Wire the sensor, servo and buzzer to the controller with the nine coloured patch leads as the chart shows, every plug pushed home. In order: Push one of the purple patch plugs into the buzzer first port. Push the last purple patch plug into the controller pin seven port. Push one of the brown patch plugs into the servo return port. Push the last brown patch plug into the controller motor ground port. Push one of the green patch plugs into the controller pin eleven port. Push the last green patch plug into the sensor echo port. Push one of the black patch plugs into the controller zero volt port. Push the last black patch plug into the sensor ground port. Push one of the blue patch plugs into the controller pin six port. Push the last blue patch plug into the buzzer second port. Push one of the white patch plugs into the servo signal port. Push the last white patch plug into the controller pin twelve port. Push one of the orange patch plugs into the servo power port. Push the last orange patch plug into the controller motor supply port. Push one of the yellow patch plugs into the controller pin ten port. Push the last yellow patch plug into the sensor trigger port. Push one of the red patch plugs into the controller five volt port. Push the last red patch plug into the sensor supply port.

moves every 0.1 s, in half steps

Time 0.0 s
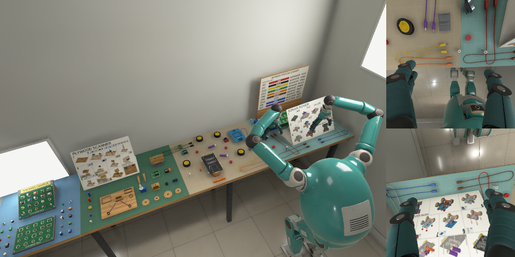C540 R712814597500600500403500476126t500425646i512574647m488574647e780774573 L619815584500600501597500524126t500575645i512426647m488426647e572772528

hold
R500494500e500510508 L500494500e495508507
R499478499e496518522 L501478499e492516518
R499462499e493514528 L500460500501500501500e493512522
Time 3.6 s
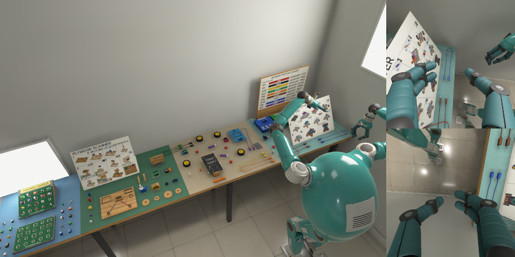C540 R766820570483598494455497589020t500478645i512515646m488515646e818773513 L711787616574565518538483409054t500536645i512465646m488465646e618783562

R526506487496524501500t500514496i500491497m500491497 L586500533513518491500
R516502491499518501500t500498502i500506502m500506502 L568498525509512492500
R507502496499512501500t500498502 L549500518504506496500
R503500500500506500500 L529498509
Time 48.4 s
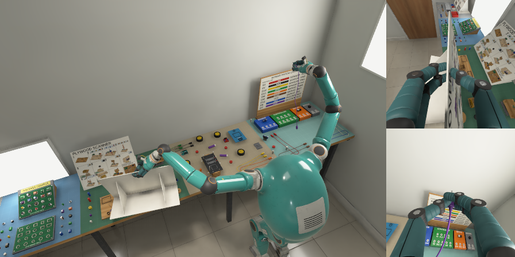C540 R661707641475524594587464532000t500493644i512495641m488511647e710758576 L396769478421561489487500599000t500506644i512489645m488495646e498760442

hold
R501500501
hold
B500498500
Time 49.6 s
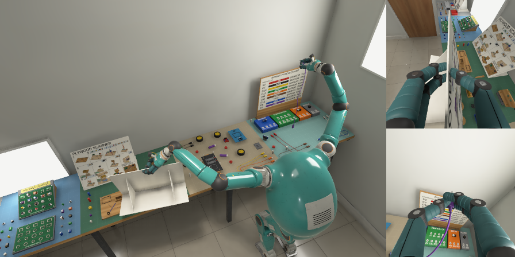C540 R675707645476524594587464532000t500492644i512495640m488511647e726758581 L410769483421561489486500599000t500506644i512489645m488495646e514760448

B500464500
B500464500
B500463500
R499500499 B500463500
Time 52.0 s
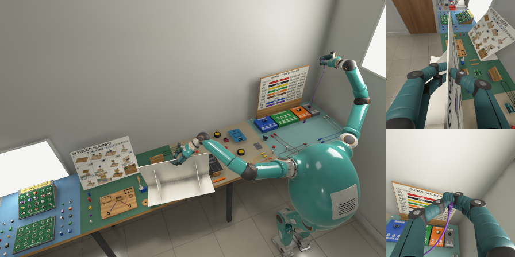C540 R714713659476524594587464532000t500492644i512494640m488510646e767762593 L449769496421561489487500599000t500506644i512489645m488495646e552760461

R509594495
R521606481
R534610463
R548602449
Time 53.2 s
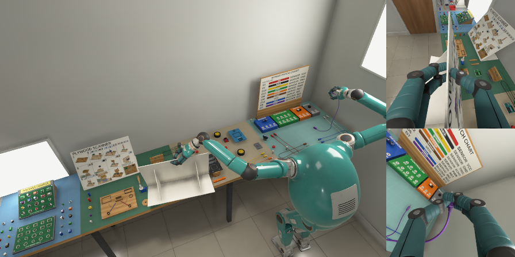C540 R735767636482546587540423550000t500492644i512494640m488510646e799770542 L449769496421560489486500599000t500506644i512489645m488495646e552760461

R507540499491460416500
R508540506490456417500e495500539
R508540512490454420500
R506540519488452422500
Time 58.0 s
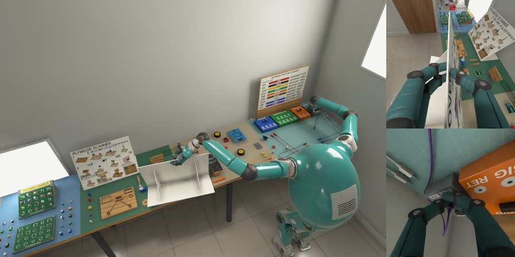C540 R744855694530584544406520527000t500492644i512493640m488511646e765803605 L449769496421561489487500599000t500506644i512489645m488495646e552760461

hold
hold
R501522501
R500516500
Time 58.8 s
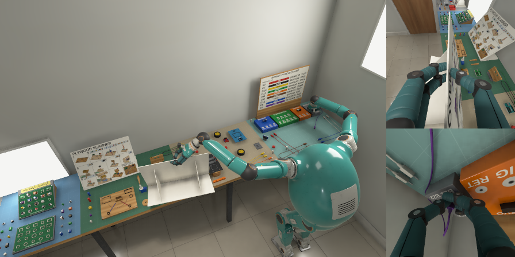C540 R744855694530585544406520527000t500493643i512493640m488512647e765803605 L449769496421561489486500599000t500506644i512489645m488495646e552760461

R500504500t500515492i500495497m500484493
R499500501t500499500i500499500m500499500
R499498501t500498500i500501500m500501500
R500496500t500498500i500503500m500502500
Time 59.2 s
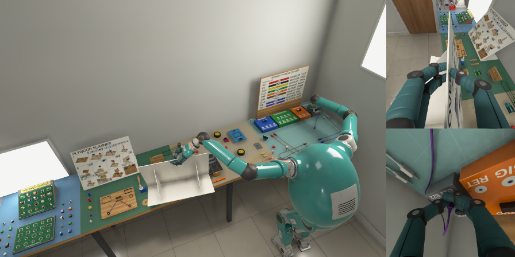C540 R744855694530585543406520527000t500490644i512493640m488514648e764803605 L449769496421561489486500599000t500506644i512489645m488495646e552760461

R501496501t500497500i500505501m500503500
R500492500t500494500i500514503m500505499
R493476493t500493502i500517506
R488456484499500501500t500493502i500519506m500502499e506472497 Li500519490m500529481
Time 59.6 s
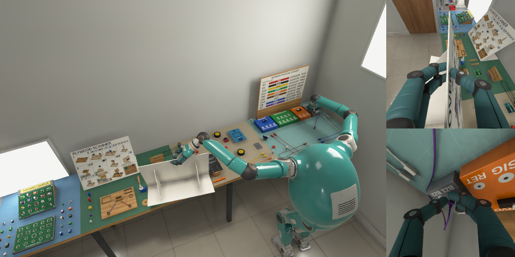C540 R744852694530585543406520527007t500486644i512503642m488518647e765802605 L449769496421560489486500599000t500506644i512489645m488495646e552760461

R480438466493504507500i500513505m500499500
R477434445485508516500m500499500
R479454417475514526500i500504502m500499500
R481482393466518531500i500502501
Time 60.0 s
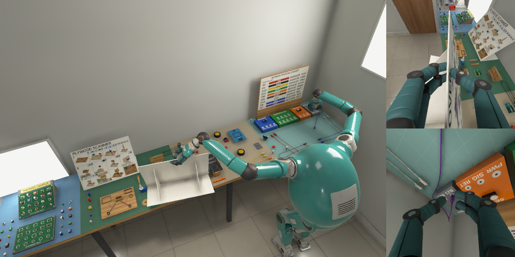C540 R739840682522592532406512531016t500483645i512515646m488517647e769795602 L449769496421561489486500599000t500506644i512490645m488495646e552760461

R485506382463520531500t500499500i500502500
R487518385465520529500
R488534403469516523500
R490546423475514517500
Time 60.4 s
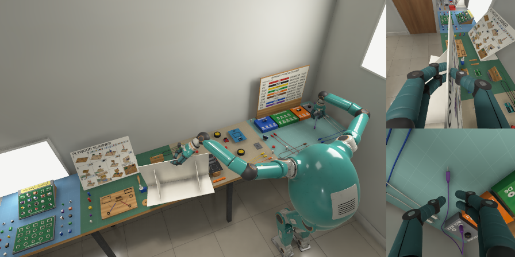C540 R735845656504600506409502542018t500482645i512517646m488517647e778793595 L449769496421561489487500599000t500506644i512490645m488495646e552760461

R494550454482508510500
R497542479490504507500
R499526493e501500499
hold
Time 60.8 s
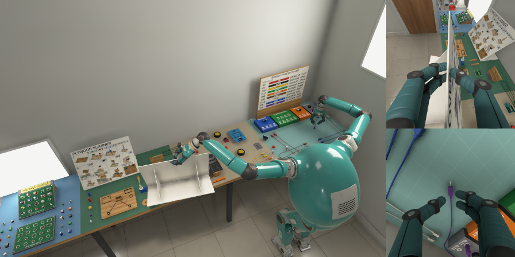C540 R734852651500600499411501545018t500482645i512517646m488517647e780794593 L449769496421561489487500599000t500506644i512490645m488495646e552760461

hold
hold
R501524501500502500500
R500544500500504500500
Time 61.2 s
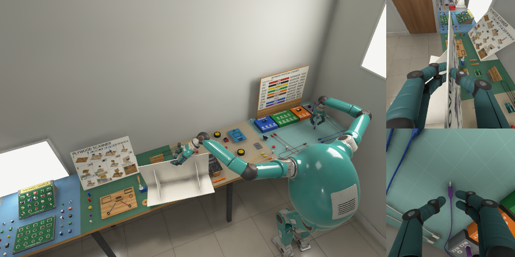C540 R734855651500600499411501546018t500482645i512517646m488517647e780795593 L449769496421561489486500599000t500506644i512490645m488495646e552760461

R500552500
R500546500
R500536500
R500524500
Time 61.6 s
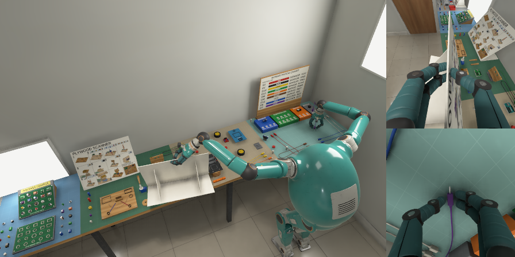C540 R734864651500600499412501547018t500482645i512517646m488517647e780798593 L449769496421561489487500599000t500506644i512490645m488495646e552760461

R501512501501502501500
hold
hold
hold
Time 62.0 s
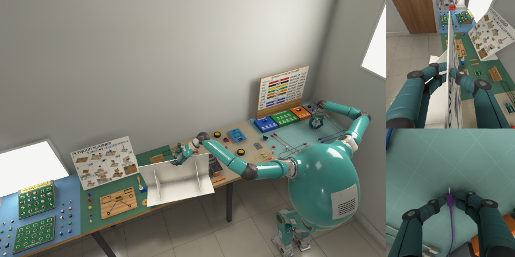C540 R734864651500600500412500547018t500482645i512517646m488517646e780799593 L449769496421561489486500599000t500506644i512490645m488495646e552760461

Rt500504500i500496500m500496500
hold
Ri500496500m500495500
Rt500504500i500495500m500495500
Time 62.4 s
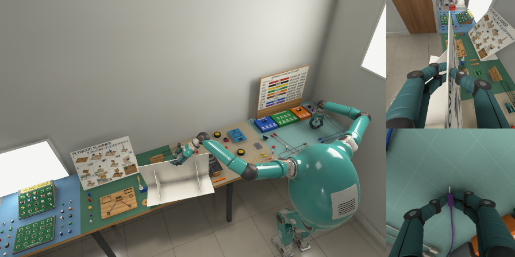C540 R734864651500600500412500547012t500485645i512513646m488513646e780799593 L449769496421561489487500599000t500506644i512490645m488495646e552760461

R500506500m500496500
Rt500501500i500495500m500495500
Rt500505498i500496498m500496498
Rt500518491i500487494m500487494
Rt500530483i500479489m500479489
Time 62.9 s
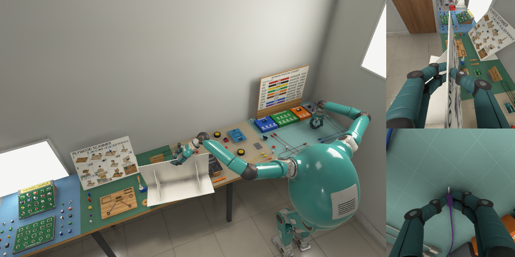C540 R734864651500600500412500548007t500486644i512510646m488510646e780799593 L449769496421561489487500599000t500506644i512490645m488495646e552760461

Rt500532480i500477487m500477487
Rt500531482m500477488
Rt500530482i500477488
hold
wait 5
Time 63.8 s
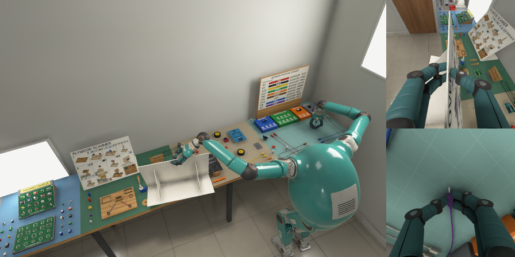C540 R734864651500600500412500548006t500487644i512510646m488510645e780799593 L449769496421561489486500599000t500506644i512490645m488495646e552760461

R497494500499506499500
R494478503499516499500
R485468508500534500500
R477472513500556500500
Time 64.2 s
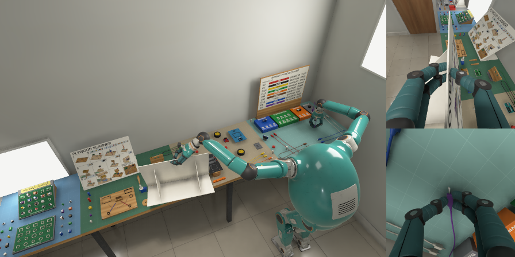C540 R732861652500600499419500559006t500487644i512510646m488510646e779798594 L449769496421561489486500599000t500506644i512490645m488495646e552760461

R469484517500572500500
R467496517500580500500
R468508515500580500500e476508519
R472516514500570500500
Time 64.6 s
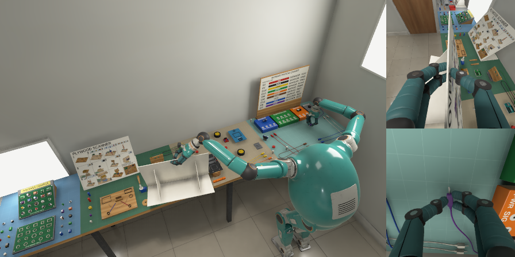C540 R726859655500600499457500590006t500487644i512510646m488510646e774800599 L449769496421561489486500599000t500506644i512490645m488495646e552760461

R481520512501554499500
R488522508501536499500
R494518503500520500500
hold
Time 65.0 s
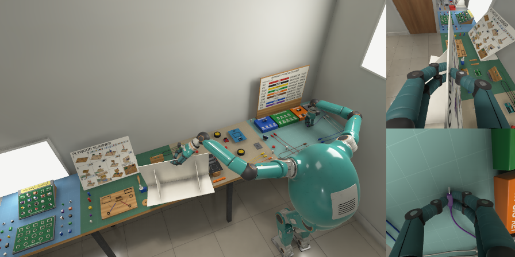C540 R722864657501600500492500600006t500487644i512510646m488510646e771803601 L449769496421561489486500599000t500506644i512490645m488495646e552760461

hold
hold
Rt500516493i500488495m500488495
R501500501t500501500i500499500m500499500
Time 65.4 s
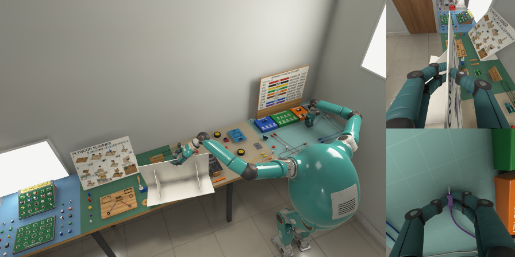C540 R722864657500600500493500600006t500487644i512510646m488510646e771803601 L449769496421561489486500599000t500506644i512490645m488495646e552760461

Rt500498500i500501500m500501500
Rt500497500i500502500m500502500
Rt500497499i500503499m500503499
Rt500494500i500508500m500508500
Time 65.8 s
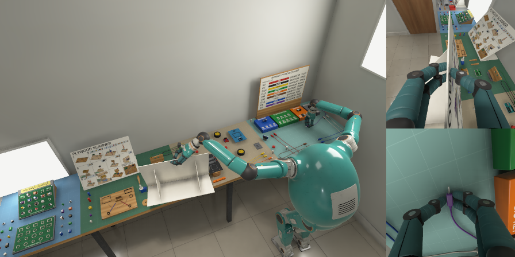C540 R723864658500600500493500600012t500484644i512512646m488513646e771803601 L449769496421561489487500599000t500506644i512490645m488495646e552760461

Rt500493500i500508500m500508500
Rt500496501
hold
Rt500500501
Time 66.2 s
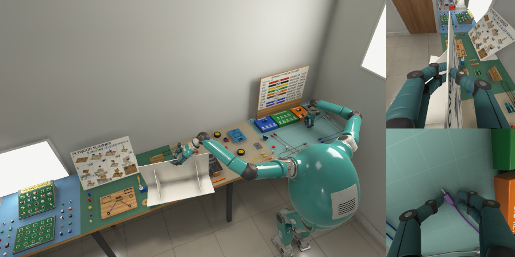C540 R722864658500600500493500600025t500478645i512520646m488520646e771803601 L449769496421561489486500599000t500506644i512490645m488495646e552760461

hold
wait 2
R500498500
R501486499501500504500i500501501
R501464499501498510500
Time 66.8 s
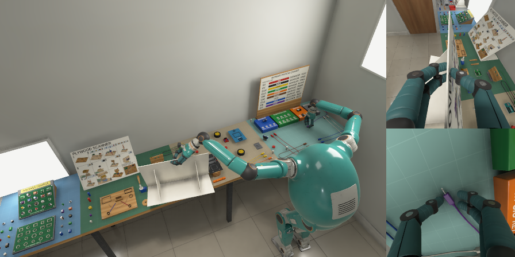C540 R722862657499600500493500600025t500478646i512520646m488521646e771802601 L449769496421561489486500599000t500506644i512490645m488495646e552760461

R506452497500492527500
R512452495502484552500
R516468491505478574500
R516486491510476585500
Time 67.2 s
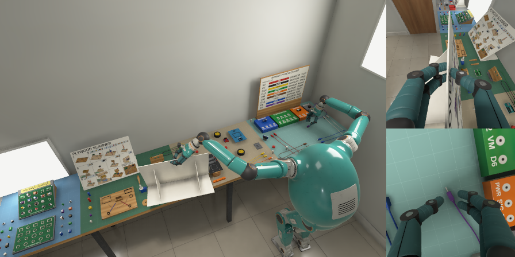C540 R723853656465594500483494598026t500478646i512521647m488521646e781799592 L449769496421561489487500599000t500506644i512490645m488495646e552760461

R514500495513478586500e548512446
R511506498515484576500e530532465
R510508499515490562500e520548474
R509510498511492544500e509558481
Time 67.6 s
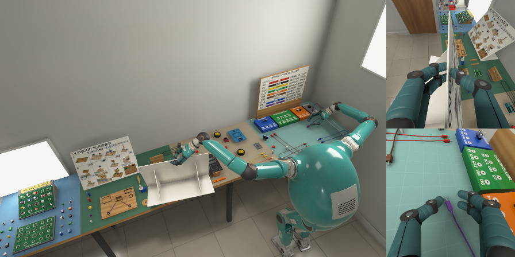C540 R724853655421562501479472594026t500478646i512521647m488521646e789805583 L449769496421561489487500599000t500506644i512490645m488495646e552760461

R506506497507496526500e503544492
R501508499502498511500
hold
hold
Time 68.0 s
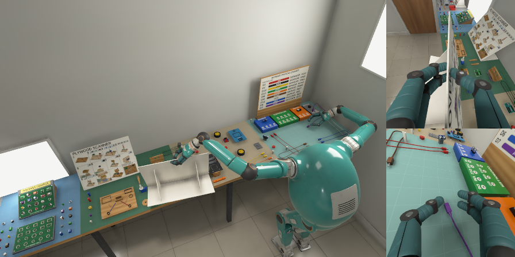C540 R725854655414551501481466592026t500478646i512521647m488521646e789811582 L449769496421561489486500599000t500506644i512490645m488495646e552760461

hold
R501512504500486500500t500501499i500498499
R498524510500474500500t500509497i500492498m500494499
R495534513500470500500t500503500i500496500m500498501
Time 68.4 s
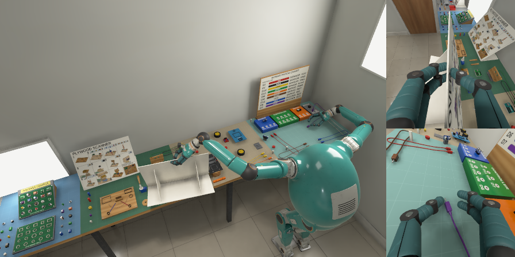C540 R725856656414551493473467590023t500480645i512519646m488520646e785815587 L450769496421561489486500599000t500506644i512490645m488495646e552760461

R497534511501472499500t500507498i500494498m500495499
R497528506501482499500t500518493i500486495m500486495
R497522503501492499500t500503499i500497499m500496499
R500516500t500494503i500504502m500502502
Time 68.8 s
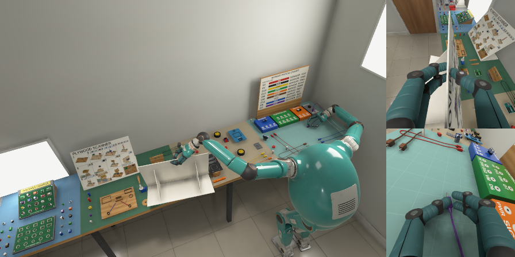C540 R724862657416551481460466585000t500494640i512509643m488510644e776821594 L449769496421561489486500599000t500506644i512490645m488495646e552760461

R500512500t500488505m500508503
R501514499499500499500t500487506
Rt500485506m500502501
Rt500483506
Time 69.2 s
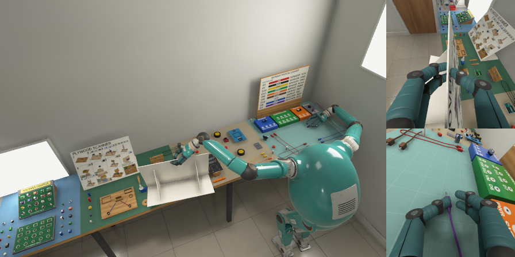C540 R724862657416551481460465585008t500492641i512517647m488517647e775821595 L449769496421561489486500599000t500506644i512490645m488495646e552760461

Rt500481506
R500514497t500479507
R502506496t500477507
R500500494t500477507
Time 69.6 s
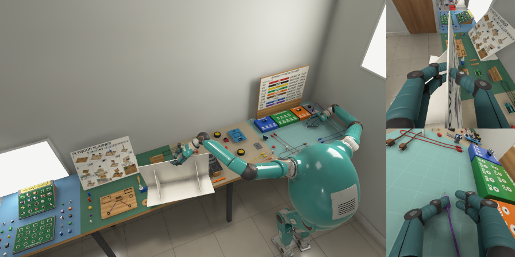C540 R724862658416551481460465585012t500488643i512517647m488517647e775821595 L449769496421561489487500599000t500506644i512490645m488495646e552760461

R500498494t500486504
R503488494t500506499
R503496494t500512497m500500499
R501504499t500511497
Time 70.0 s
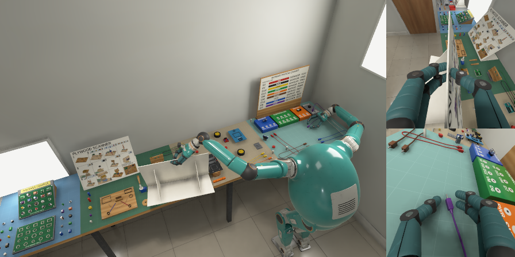C540 R725861656417552481460466585027t500473648i512517647m488517647e777820593 L449769496421561489487500599000t500506644i512490645m488495646e552760461

R500512500t500506498
R499514501
R500510503
R501506501
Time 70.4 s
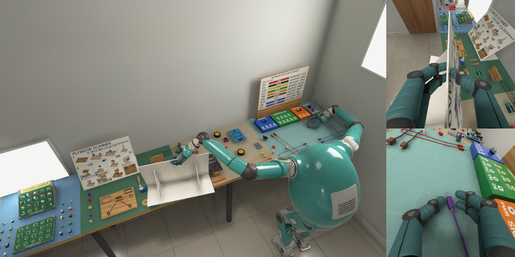C540 R725863656417552481460466585019t500481646i512517647m488517646e776821594 L449769496421561489486500599000t500506644i512490645m488495646e552760461

hold
hold
R500502500
hold
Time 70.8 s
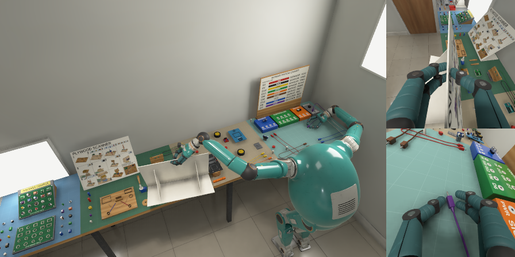C540 R725864656417552481460466585018t500482645i512517647m488517646e776821594 L449769496421561489486500599000t500506644i512490645m488495646e552760461

Rt500504500i500496500m500497500
Rt500505500i500495500m500496500
Rt500505500i500495500
Rt500505500i500495500m500496500
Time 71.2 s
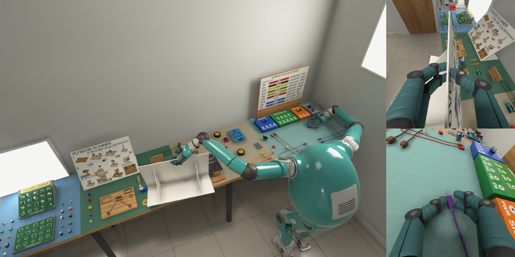C540 R725864656417552481460466585012t500485645i512514647m488515646e776822594 L449769496421561489486500599000t500506644i512490645m488495646e552760461

Rt500505500i500495500m500496500
Rt500503500i500495500m500501500
Rt500499500i500495500m500501500 Lm500528482
Rt500502499i500499499m500498499
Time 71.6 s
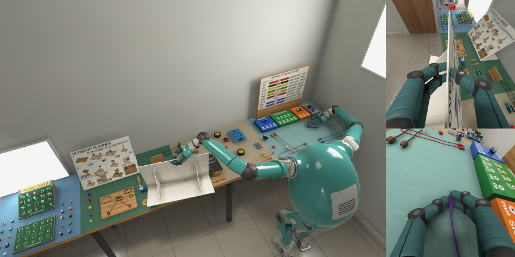C540 R725864656417552481460466585006t500489646i512508647m488514647e776822594 L449769496421561489486500599000t500506644i512490645m488495646e552760461

Rt500514494i500491496m500488496
Rt500526486i500483491m500479491
R500498500t500532479i500477487m500473486
R500478500t500528481i500482489m500472485
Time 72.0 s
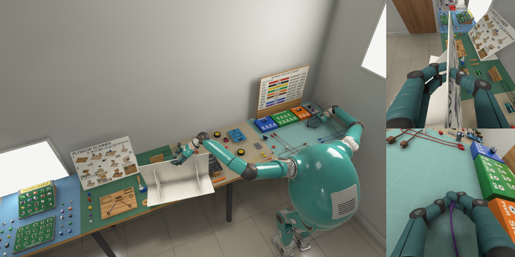C540 R725864656417552481460466585000t500494644i512499643m488514647e776821594 L449769496421561489486500599000t500506644i512490645m488495646e552760461

R503452500m500470485
R510426502504508496500t500526483i500486491e533450486
R515410505508516488500
R526394511514528479500m500470484
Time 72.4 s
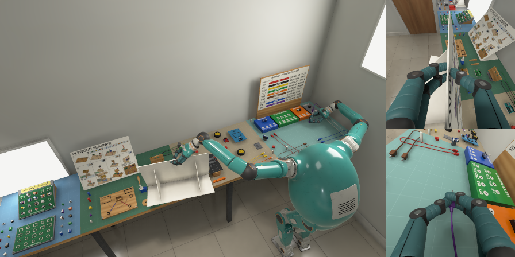C540 R726849657418556488463465586000t500494643i512498642m488514647e782811590 L449769496421561489487500599000t500506644i512490645m488495646e552760461

R534388520518538473500
R535388536520544466500
R532394550520544463500
R528402561519544464500
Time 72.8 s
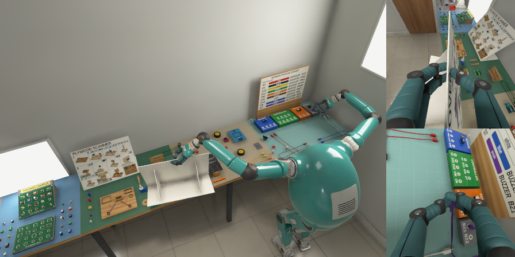C540 R733829663432572516479460589000t500494643i512498642m488514647e789791582 L450769496421560489486500599000t500506644i512490645m488495646e552760461

R526406571519540464500
R522412580523524460500
R518418586529504455500
R511432584532474449500
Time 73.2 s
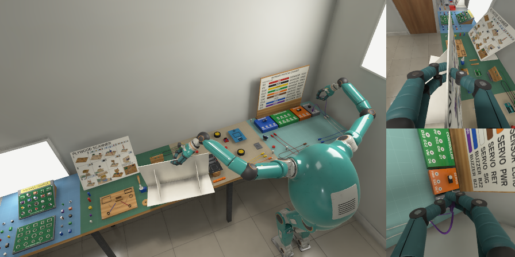C540 R740806682464583544483448584000t500494643i512498642m488514647e780789592 L450769496421560489486500599000t500506644i512490645m488495646e552760461

R506450575532448446500
R498470564531430448500
R496488552528422453500
R492504542525422456500
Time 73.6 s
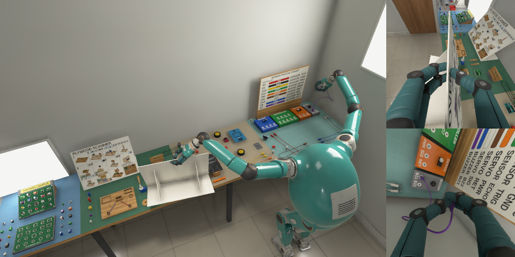C540 R741799696473584548431449551000t500494643i512498642m488514647e765785603 L449769496421561489486500599000t500506644i512490645m488495646e552760461

R487514536525422459500t500525484m500469483
R480520529525422459500
R476522524526420460500
R472526517526418463500e474498513
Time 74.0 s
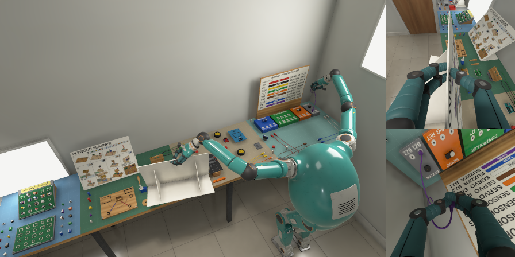C540 R737802703470584546405470492000t500494643i512498642m488514647e756785608 L449769496421561489486500599000t500506644i512490645m488495646e552760461

R466530510524418464500
R460536501526418466500
R451542493526420469500
R436554483521426478500
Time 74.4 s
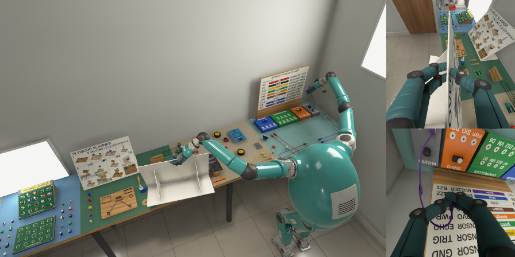C540 R728810704465584542424500435000t500494643i512498642m488514647e753788610 L449769496421561489486500599000t500506644i512490645m488495646e552760461

R419566473515434487500
R412574469509452492500
R410576469503470497500
R411576470e503542500
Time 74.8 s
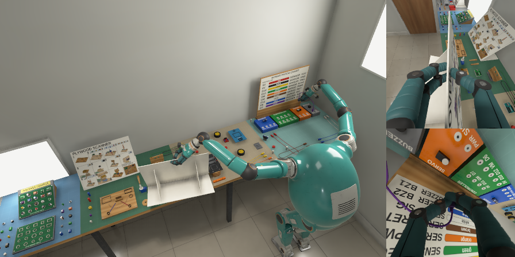C540 R712823698457584534451510413000t500494643i512498642m488514647e755799610 L449769496421561489487500599000t500506644i512490645m488495646e552760461

R416576473499500501500e503538497
R432576478500510503500t500524485m500468482e506540495
R450572483500518503500e504538496
R474560492500520500500e504526496
